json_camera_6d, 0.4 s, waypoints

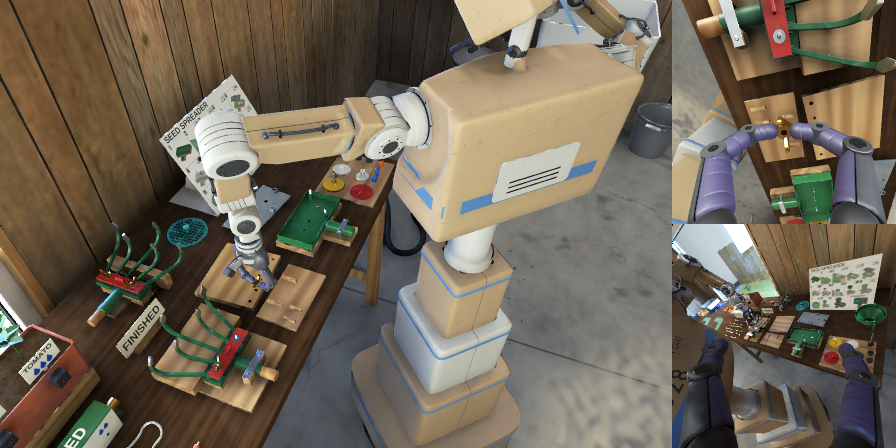R 333 -458 1313, -86 49 8, -9 -32 94, 126, tips 0 -74 146, 0 74 147. L -195 151 1244, 1 71 70, -85 -36 38, 11, tips 0 14 129, 0 -14 130. Base. Camera 1955, -1 -71 -71
{"right": {"position": [0.333, -0.458, 1.313], "rotation": [-0.493, -0.807, -0.324, -0.092, -0.322, 0.942], "gripper": 0.126, "thumb": [0.000, -0.074, 0.146], "index": [0.000, 0.074, 0.147]}, "left": {"position": [-0.195, 0.151, 1.244], "rotation": [-0.523, 0.603, -0.603, -0.853, -0.363, 0.375], "gripper": 0.011, "thumb": [0.000, 0.014, 0.129], "index": [0.000, -0.014, 0.130]}, "base": [0.000, 0.000, 0.000]}

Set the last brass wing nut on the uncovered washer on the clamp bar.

{"right": {"position": [0.332, -0.457, 1.313], "rotation": [-0.493, -0.808, -0.323, -0.092, -0.321, 0.942], "gripper": 0.126, "thumb": [0.000, -0.074, 0.146], "index": [0.000, 0.074, 0.147]}, "left": {"position": [-0.218, 0.180, 1.214], "rotation": [0.021, 0.703, -0.711, -1.000, 0.023, -0.006], "gripper": 0.000, "thumb": [0.000, -0.002, 0.119], "index": [0.000, 0.010, 0.114]}, "base": [0.000, 0.000, 0.000]}
